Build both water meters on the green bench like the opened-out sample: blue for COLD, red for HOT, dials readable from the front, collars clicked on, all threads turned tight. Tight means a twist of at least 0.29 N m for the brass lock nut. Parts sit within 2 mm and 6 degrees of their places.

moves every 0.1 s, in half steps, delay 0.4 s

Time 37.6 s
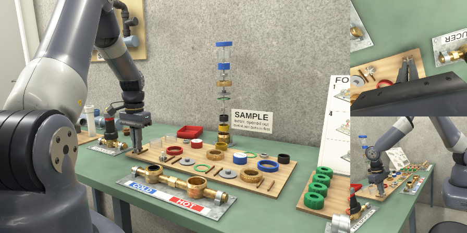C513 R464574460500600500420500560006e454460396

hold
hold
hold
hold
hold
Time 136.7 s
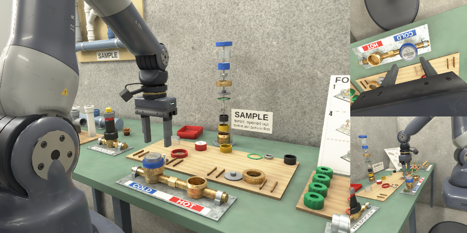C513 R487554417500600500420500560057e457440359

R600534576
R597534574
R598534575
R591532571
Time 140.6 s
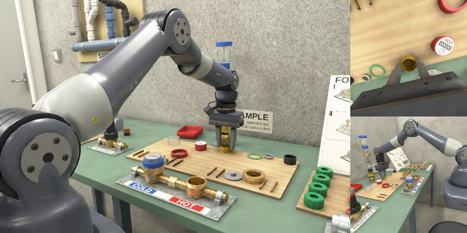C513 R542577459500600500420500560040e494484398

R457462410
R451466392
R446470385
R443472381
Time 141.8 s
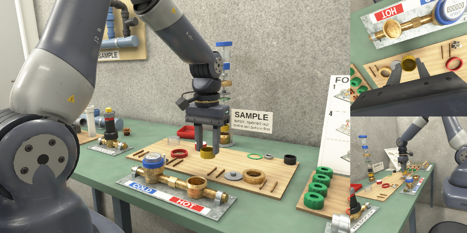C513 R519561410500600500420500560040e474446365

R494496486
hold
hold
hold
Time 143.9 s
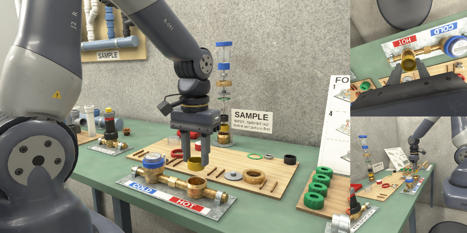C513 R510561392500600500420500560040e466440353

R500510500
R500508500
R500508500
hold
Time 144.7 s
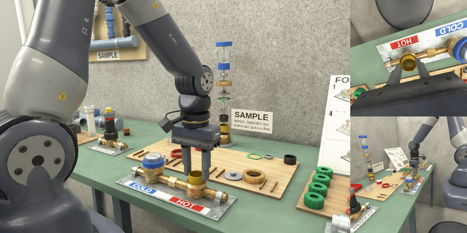C513 R510569392500600500420500560040e472443358

hold
hold
R500500500500500500510
R500500500500500500508
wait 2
R501494498
R501486498
R499482497
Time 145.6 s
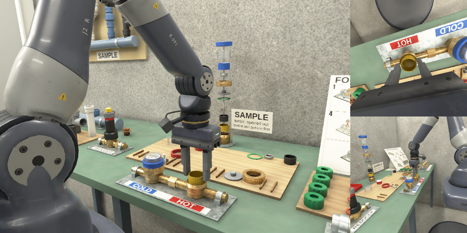C513 R510569392500600500420500560048e472443359

R498488499
R500494500
hold
hold
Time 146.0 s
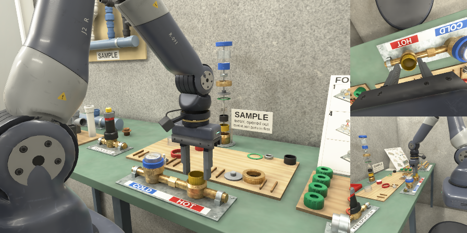C513 R511568392500600500420500560048e471443358

R501500498500500500475
hold
hold
R498500499
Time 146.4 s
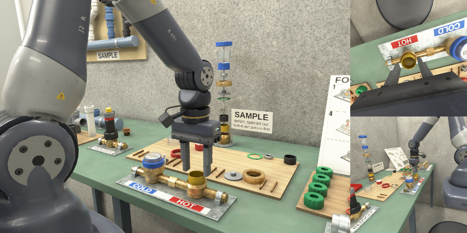C513 R510566392500600500420500560048e470442357

hold
hold
R500502500
R500508500
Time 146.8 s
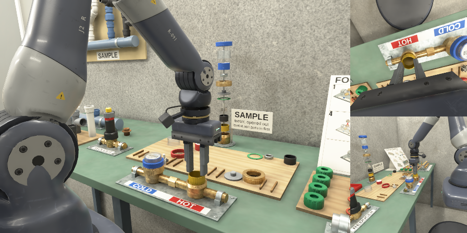C513 R511566392500600500420500560024e470442357

R501514498
R501516498
R499524497
R499532497
R498534499
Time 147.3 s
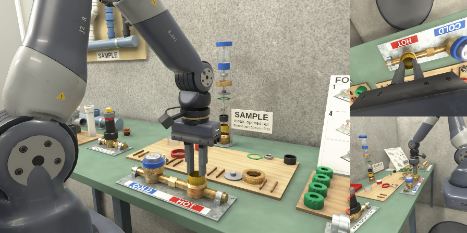C513 R510567392500600500420500560023e471443357

R498534499
R499528497500500500494
R499524497
hold
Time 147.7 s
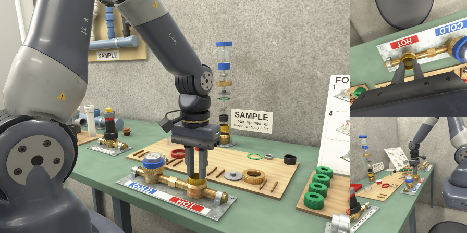C513 R510569392500600500420500560023e472443359

R498518499499500502500
hold
hold
R498506499
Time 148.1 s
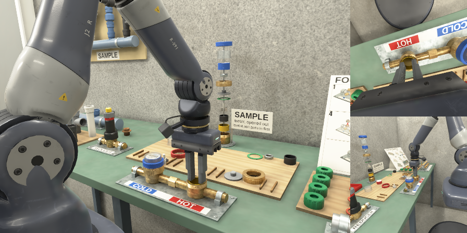C513 R510572392501600500420500560020e474444360

R503492499499500502529
R512482504
R527478512
R556484527
R584492542
R602500552
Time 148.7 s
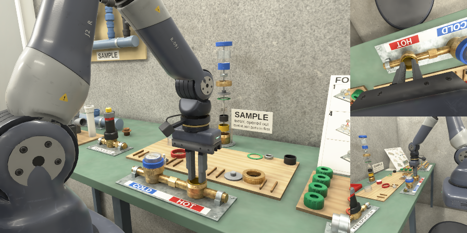C513 R511571392500600500420500560023e473444360

R605506554
R608506553
R611506555
R608506553
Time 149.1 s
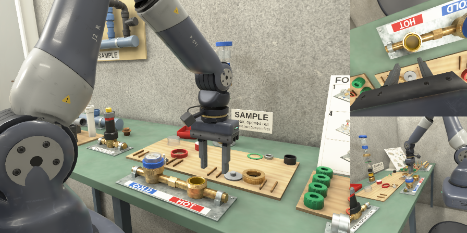C513 R525568399500600500420500560049e478447362

R610506554
R609506555
R607506554
R600506551
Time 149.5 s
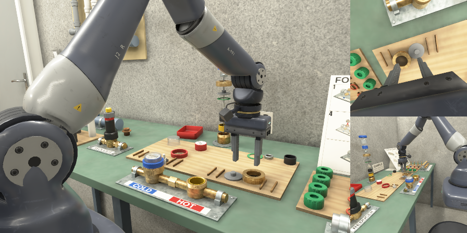C513 R549569411499600499420500560049e493458370

R586504543
R563500531
R542500520
R521498511
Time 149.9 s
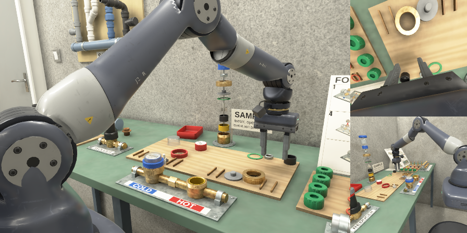C513 R572571422499600499420500560049e507476378

R512498507
hold
hold
hold
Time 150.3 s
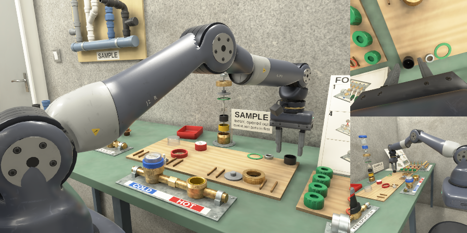C513 R585572428500600499420500560049e515494382

hold
hold
hold
hold
R496508498
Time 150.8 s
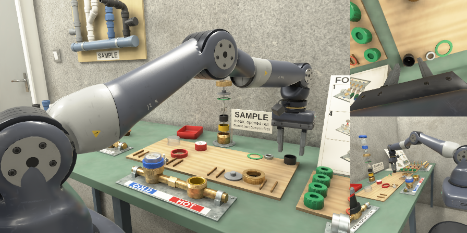C513 R586572429500600500420500560049e516497383

R496518498
R498520499
R498516499
R498508499
R498502499
R498500499500500500479
hold
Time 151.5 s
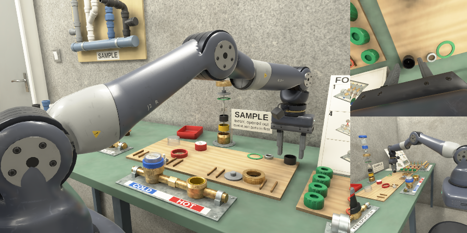C513 R585575429500600500420500560049e517498383

hold
hold
hold
hold
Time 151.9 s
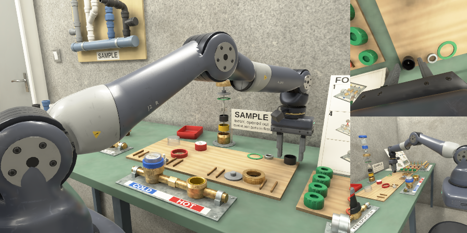C513 R585576429500600500420500560047e517498383

R499498497500500500491
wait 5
R489484494
R477472488
R450466476
R423472461
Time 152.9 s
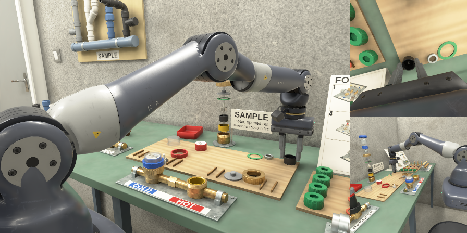C513 R585576429500600500420500560034e517498383

R404476451
R391484445
R388488443
R385486439
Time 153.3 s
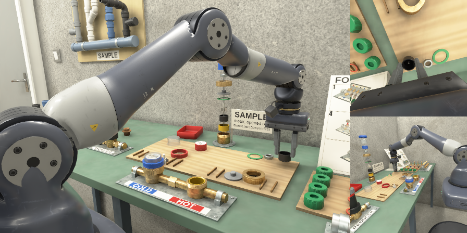C513 R578571425500600500420500560034e513488381

R387486440
R386488442
R384488441
R386488442
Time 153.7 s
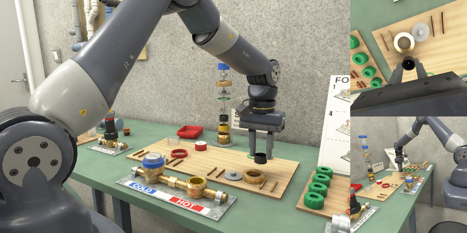C513 R555568414501600500420501560034e499465374

R395490446
R408494451
R431500463
R452504475
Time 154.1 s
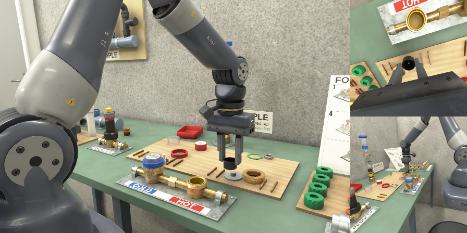C513 R530565402501600500420501560034e484450365

R477506488
R489506494
R496504498
hold
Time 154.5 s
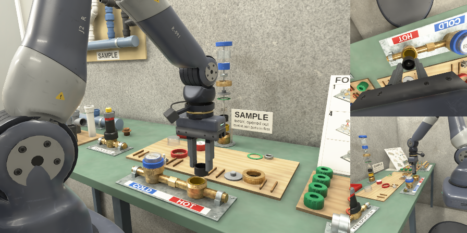C513 R512564393500600500420500560034e471442357

hold
hold
hold
hold
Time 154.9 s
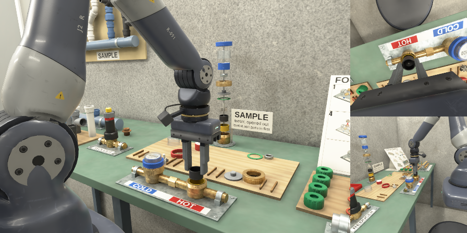C513 R510566392500600500420500560034e469442356

R503500499
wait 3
R498508499
R498514499
R498514499
R500510500
R501510498
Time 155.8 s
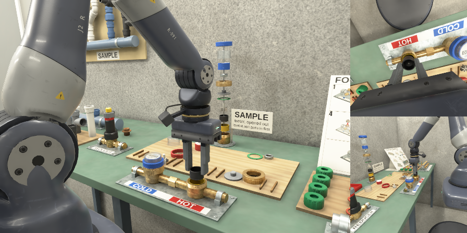C513 R510566392500600500420500560034e470442356

R499512497
R498512499
R498512499
hold
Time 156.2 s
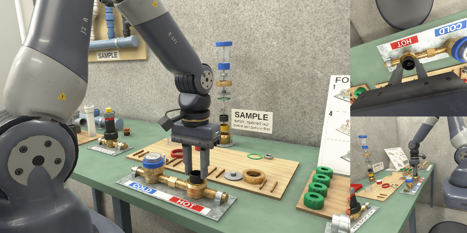C513 R510568392500600500420500560034e471443358

hold
hold
R501500498500500500510
R501500498500500500509
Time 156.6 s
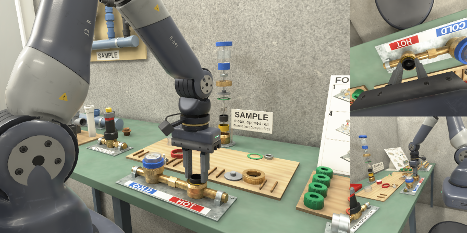C513 R510571392500600500420500560034e473444359

hold
hold
R499490502
R497474505
